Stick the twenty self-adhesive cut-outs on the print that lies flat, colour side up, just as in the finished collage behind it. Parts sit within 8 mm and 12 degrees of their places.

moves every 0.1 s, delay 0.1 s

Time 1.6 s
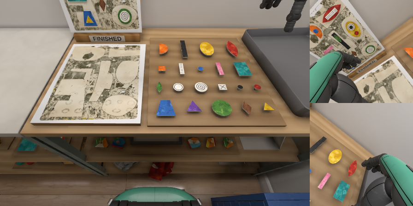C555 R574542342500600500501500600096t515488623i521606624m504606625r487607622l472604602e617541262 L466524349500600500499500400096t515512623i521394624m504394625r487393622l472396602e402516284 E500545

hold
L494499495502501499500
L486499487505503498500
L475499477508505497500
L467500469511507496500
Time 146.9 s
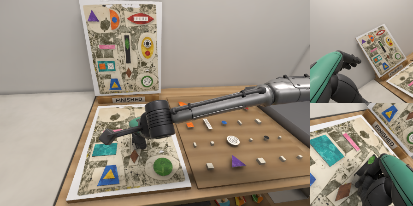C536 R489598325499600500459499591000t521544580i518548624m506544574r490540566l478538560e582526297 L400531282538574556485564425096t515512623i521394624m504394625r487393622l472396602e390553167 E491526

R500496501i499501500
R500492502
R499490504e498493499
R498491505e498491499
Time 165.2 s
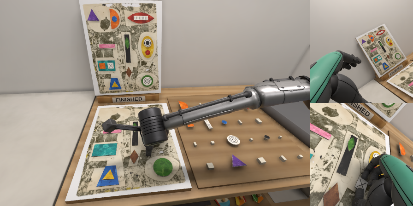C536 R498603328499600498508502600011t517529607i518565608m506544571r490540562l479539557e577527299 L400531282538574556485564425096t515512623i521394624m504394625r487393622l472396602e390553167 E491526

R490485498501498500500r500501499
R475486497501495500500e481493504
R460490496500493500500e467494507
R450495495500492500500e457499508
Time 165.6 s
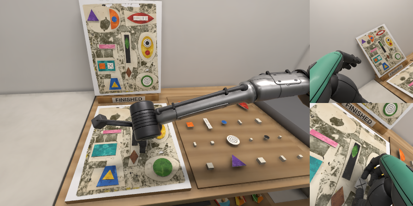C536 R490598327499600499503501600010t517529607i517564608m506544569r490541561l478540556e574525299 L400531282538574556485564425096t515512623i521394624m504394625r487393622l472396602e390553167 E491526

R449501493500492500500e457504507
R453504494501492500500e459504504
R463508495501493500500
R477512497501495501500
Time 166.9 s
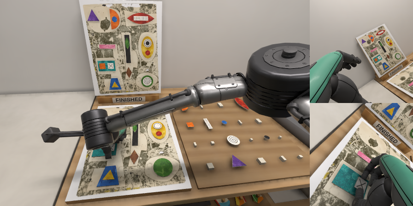C536 R466602324499600499488501599010t517529607i517564608m506544569r490541561l478540556e551528302 L400531282538574556485564425096t515512623i521394624m504394625r487393622l472396602e390553167 E491526

R500503498
R500504499500499500500
hold
hold
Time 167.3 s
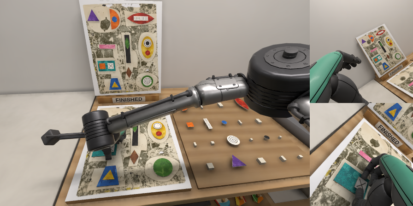C536 R466602323499600499485500599010t517529607i517564608m506544569r490541561l478540556e552528302 L400531282538574556485564425096t515512623i521394624m504394625r487393622l472396602e390553167 E491526

hold
Rt500501499i500499499
Rt500499500i500499500
Ri500501500
Rt500498500i500502500
Rt500497500i500503500
Rt500498500i500503500m500500501r500500501l500500501
hold
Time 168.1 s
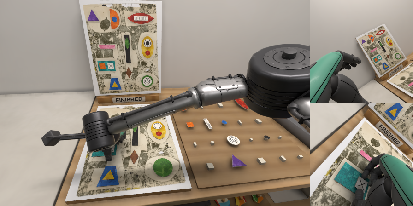C536 R466603323499600499485501599014t517526606i517567608m506544569r490541561l478540556e552528302 L400531282538574556485564425096t515512623i521394624m504394625r487393622l472396602e390553167 E491526

Rm500500501
hold
R501499500
R502495500
R503488500500499500500m500500502r500500501l500499501
R513486501500497500500m500500503r500500502l501499502
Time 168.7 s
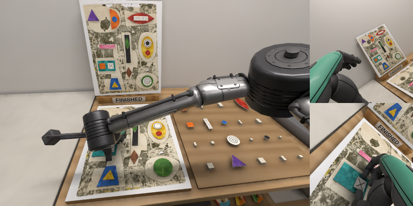C536 R466602323499600499485501599015t517526606i517568608m506544570r490541562l478540556e552528302 L400531282538574556485564425096t515512623i521394624m504394625r487393622l472396602e390553167 E491526

R528488503500495499500m500500503e531489497
R542493505500494499500m500500502r500500502e545489494
R550496506500492500500m500500502l500500501
R555499506500492500500r500500502
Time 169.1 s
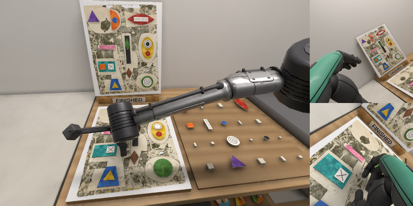C536 R479598325500600500477500597015t517526606i517568608m506543573r490541564l479539558e564524301 L400532282538574556485564425096t515512623i521394624m504394625r487393622l472396602e391554167 E491526

R556500507500492500500r500499501
R556500507499491500500e560502473
R555500506499491500500e556502468
R555500506500492500500e554505463
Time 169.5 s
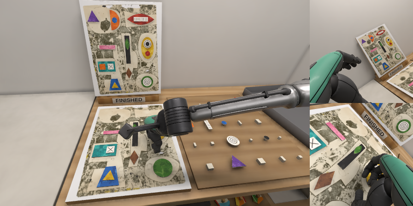C536 R503597327499600500465500594015t517526606i517568608m506543574r491540566l479539559e590525292 L400532282538574556485564425096t515512623i521394624m504394625r487393622l472396602e390553167 E491526

R555499506500492499500
R556499506500492499500
R556500507500491500500
R556501507499491500500
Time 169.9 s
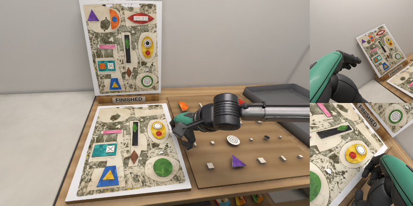C536 R526597330499600500454499589015t517526606i517568608m506543574r491540566l479539559e611528275 L400531282538574556485564425096t515512623i521394624m504394625r487393622l472396602e390553167 E491526

R555500507499491499500
R555500506500491499500
R555500506500491500500
R556500506500491500500
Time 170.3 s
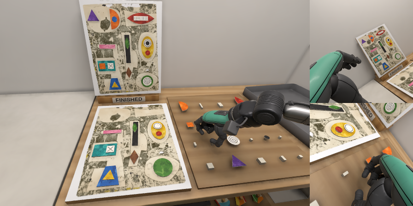C536 R546597332500600500445500583015t517526606i517568608m506543574r491540566l479539559e623537256 L400531282538574556485564425096t515512623i521394624m504394625r487393622l472396602e390553167 E491526

R556500507500491499500
R555500507500491499500
R555500507500491499500
R555500506500491500500
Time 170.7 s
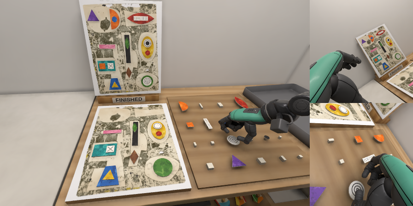C536 R573597335499600500434499575015t517526606i517568608m506543574r491540566l479539559e626542244 L400531282538574556485564425096t515512623i521394624m504394625r487393622l472396602e390553167 E491526

R555500506500491500500
R553502507500492500500
R548504506500492499500
R537508505500493499500
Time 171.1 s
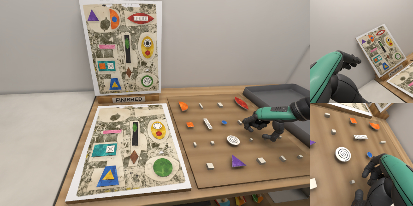C536 R596598338499600501425499566015t517526606i517568608m506543574r491540566l479539559e627543241 L400531282538574556485564425096t515512623i521394624m504394625r487393622l472396602e390553167 E491526

R524512503
R512512501500498499500
R504508500
R501504500
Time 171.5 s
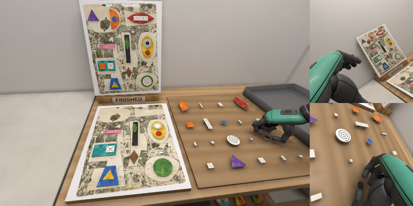C536 R605602339500600501421499562015t517526606i517568608m506543574r491540566l479539559e626542244 L400531282538574556485564425096t515512623i521394624m504394625r487393622l472396602e390553167 E491526

R500502500
hold
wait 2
Rt500505500i500495500
R499499500
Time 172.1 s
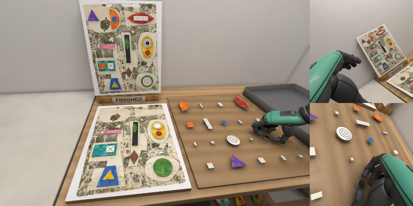C536 R605603339500600501421500562015t517526606i517568608m506543574r491540566l479539559e626542244 L400531282538574556485564425096t515512623i521394624m504394625r487393622l472396602e390553167 E491526

Ri500495500
Ri500495500
Rt500501500i501495500
Rt500502500i501495500
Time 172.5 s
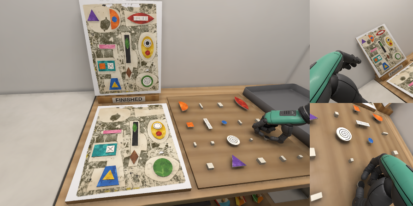C536 R605603339500600501421500562007t517531606i518562608m506543574r491540566l479539559e626542244 L400531282538574556485564425096t515512623i521394624m504394625r487393622l472396602e390553167 E491526

Rt500503500i501494500
Rt500499500i500499500
Rt500501499i500498498m500500499r500500499
Rm500500497r500501498l500500498
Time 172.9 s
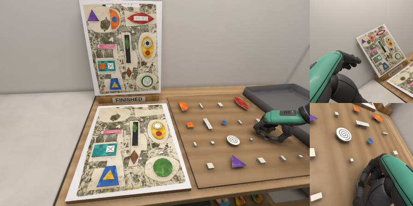C536 R605602339500600501422500562005t517531607i518559609m506543574r491540566l479539559e626542244 L400531282538574556485564425096t515512623i521394624m504394625r487393622l472396602e390553167 E491526

Rt501503499i501497498r500500497
R500498499m500500497l500500497
R499494500m500500497r499500498
R497488501t500502499i500496499l500501498
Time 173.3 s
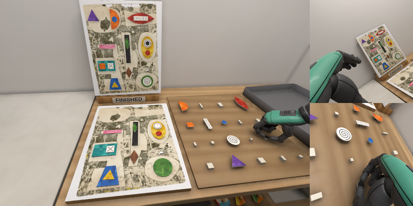C536 R605602339500600501422500562004t518532607i519559608m506544571r491540563l478539557e626542244 L400531282538574556485564425096t515512623i521394624m504394625r487393622l472396602e390553167 E491526

R488486502
R474488503m500500499r500501499
R460493504
R451496506
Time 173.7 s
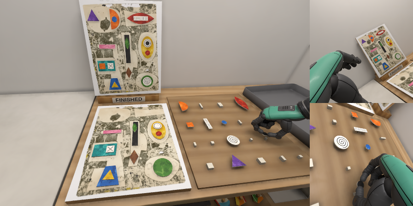C536 R599598340500600501422500562004t518532607i518559609m506544569r490541561l478540555e626541244 L400531282538574556485564425096t515512623i521394624m504394625r487393622l472396602e390553167 E491526

R447499506
R446500506
R447500506e494491522
R447500506e492487526
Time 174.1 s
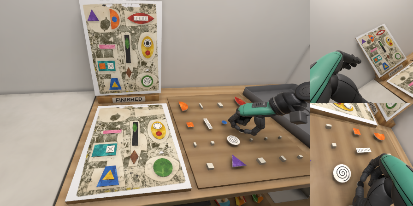C536 R578597342500600500421500562004t518532607i518559609m506544568r490541561l478540555e625539251 L400531282538574556485564425096t515512623i521394624m504394625r487393622l472396602e390553167 E491526

R446499506e489486528
R447500506e486487529
R447500507e483488531
R447499507e479487533
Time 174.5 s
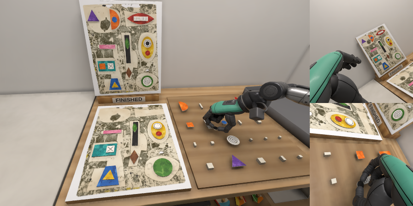C536 R555597345500600500421500562004t518532607i518559609m506544568r490541561l478540555e620534263 L400532282538574556485564425096t515512623i521394624m504394625r487393622l472396602e390553167 E491526

R447500506500501501500e477487532
R447499506e473488532
R446500506e470489532
R446500506e466488531
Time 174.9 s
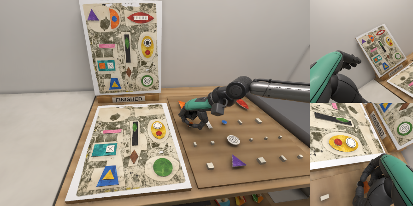C536 R533597348500600500422500562004t518532607i518559609m506544568r490541561l478540555e610528276 L400531282538574556485564425096t515512623i521394624m504394625r487393622l472396602e390553167 E491526

R450502506e467490527
R454502506e468493523
R464508504e472498519
R477509503
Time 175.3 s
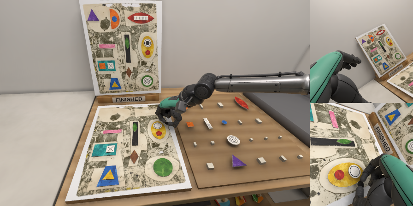C536 R513597350499600499422500562004t518532607i518559609m506544568r490541561l478540555e596524289 L400531282538574556485564425096t515512623i521394624m504394625r487393622l472396602e390553167 E491526

R489510501
hold
R500501500
hold
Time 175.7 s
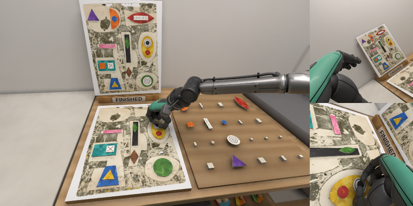C536 R504601351499600499422500562004t518532607i518559609m506544568r490541561l478540555e590525292 L400531282538574556485564425096t515512623i521394624m504394625r487393622l472396602e390553167 E491526

hold
R501501500501500500500
R501503500
hold
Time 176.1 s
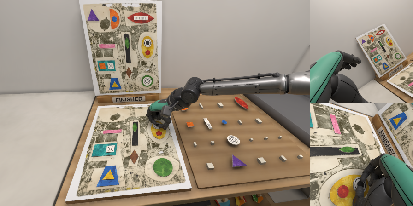C536 R505601351499600500422499562004t518532607i518559609m506544568r490541561l478540555e590525292 L400531282538574556485564425096t515512623i521394624m504394625r487393622l472396602e390553167 E491526

hold
hold
R501504499
R501505499
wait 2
R501503499t499501499i500498499
R501501499t500500501i500499500
Rt500499500i500501500
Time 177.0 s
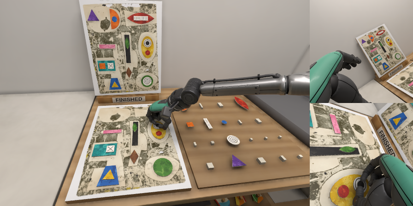C536 R505601351499600501422498562004t518532607i518559608m506544568r490541561l478540555e590525292 L400531282538574556485564425096t515512623i521394624m504394625r487393622l472396602e390553167 E491526

R501499500t500498500i500502500
R502494502500498499500t500497500i499503500
R505488506500495499500t500496500i499503500
R513488514501490499500t499492500i499509500m500500502r500500502l500500501
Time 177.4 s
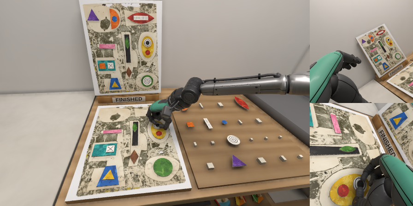C536 R505601351499600500422499562007t518531607i518561608m506544568r490541561l478540555e591525292 L400531282538574556485564425096t515512623i521394624m504394625r487393622l472396602e390553167 E491526

R521492523503485499500t499488501i499513499m500500504l500500502
R526496528503481498500t498490501i499512499m500500505r500500502
R527499529504480498500t499496499r500500502l500500502
R527500529504480499500r500500502
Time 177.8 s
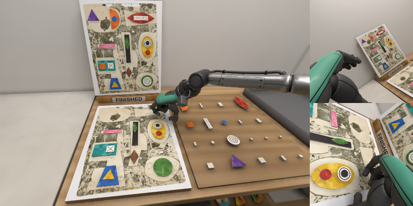C536 R511597358501600503412499548023t517520608i517572608m506543571r490541563l478540556e593530292 L400531282538574556485564425096t515512623i521394624m504394625r487393622l472396602e390553167 E491526

R527500530504481498500m500500501r500500502
R527500530505481498500e483513511
R527501530505480499500r500499501l501499501e478511511
R527502529505481500500e472512513
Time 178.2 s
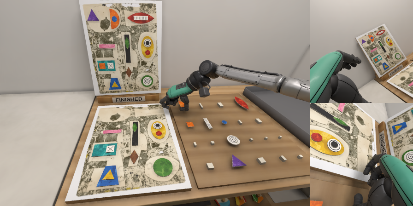C536 R525597373502599510402500519027t516518606i516576607m506543574r490541565l478540558e589538295 L400531282538574556485564425096t515512623i521394624m504394625r487393622l472396602e390553167 E491526

R525505528505482500500
R519509521504485499500l500499501
R512513513503489499500
R507511507
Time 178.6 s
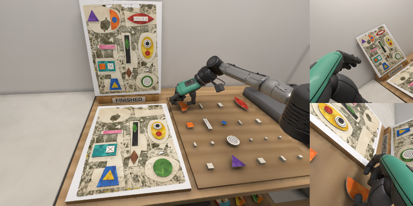C536 R534600384498599516400499493027t516518606i516576607m506543574r490540566l478539559e574543300 L400531282538574556485564425096t515512623i521394624m504394625r487393622l472396602e390553167 E491526

R503506503
R502502500
R501500500
R501500500500500500500
